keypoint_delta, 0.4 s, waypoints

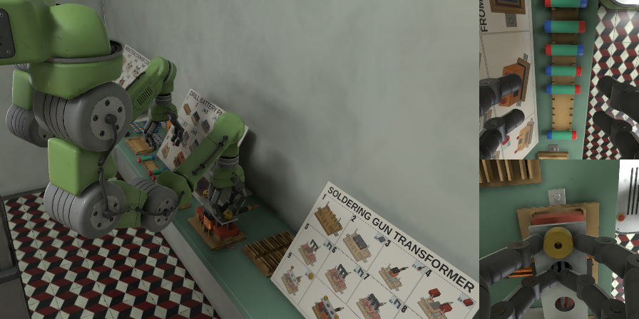R -2 682 983, 0 100 0, -88 0 -48, 24, tips 18 -20 147, 18 20 147, -18 6 147, -18 -9 147. L -225 633 1294, 0 100 0, -86 0 -52, 66, tips 18 41 146, 18 -41 146, -18 -41 146, -18 41 147. Base. Camera 787, 3 47 88, 100 -6 0

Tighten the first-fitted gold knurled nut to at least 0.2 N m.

R505500502485500484514500516t500531483i500459476m500462470r500539471 L500500500496500498503500502t500500500i500499500m500500500r500500500
